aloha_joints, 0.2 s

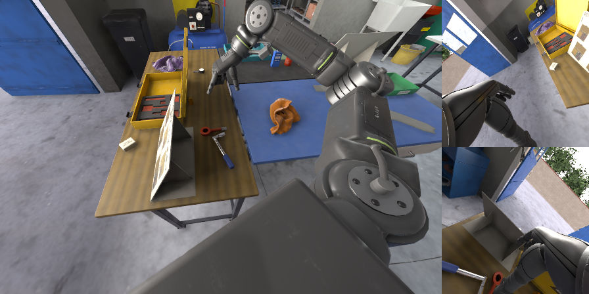R joints 85 67 -67 95 114 -80 -41, 496 -281 1127, 0 0 -100, 33 94 0, 61, tips 13 -10 103, 13 89 104, 5 37 63, -8 32 58, -18 33 51. L joints 45 114 -20 119 107 -69 20, 377 413 1222, 0 0 -100, -100 0 0, 81, tips 13 10 103, 18 -89 104, 3 -89 105, -11 -90 102, -24 -88 86. Torso joints 753. Base. Head -31 54. Camera 115 -38 1414, 50 -31 -81, -52 -85 0
[0.785, 1.996, -0.354, 2.083, 1.862, -1.204, 0.352, 1.00, 0.013, 0.010, 0.103, 0.018, -0.089, 0.104, 0.003, -0.089, 0.105, -0.011, -0.090, 0.102, -0.024, -0.088, 0.086, 1.487, 1.168, -1.175, 1.664, 1.997, -1.397, -0.713, 0.75, 0.013, -0.010, 0.103, 0.013, 0.089, 0.104, 0.005, 0.037, 0.063, -0.008, 0.032, 0.058, -0.018, 0.033, 0.051, 0.753, 0.000, 0.000, 0.000, -0.549, 0.938]

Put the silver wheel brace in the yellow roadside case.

[0.786, 1.996, -0.355, 2.084, 1.862, -1.203, 0.352, 1.00, 0.013, 0.010, 0.103, 0.018, -0.089, 0.104, 0.003, -0.089, 0.105, -0.011, -0.090, 0.102, -0.024, -0.088, 0.086, 1.474, 1.174, -1.185, 1.665, 1.993, -1.374, -0.689, 0.61, 0.012, 0.000, 0.104, 0.013, 0.081, 0.105, 0.005, 0.037, 0.063, -0.008, 0.033, 0.057, -0.018, 0.033, 0.051, 0.753, 0.000, 0.000, 0.000, -0.548, 0.938]
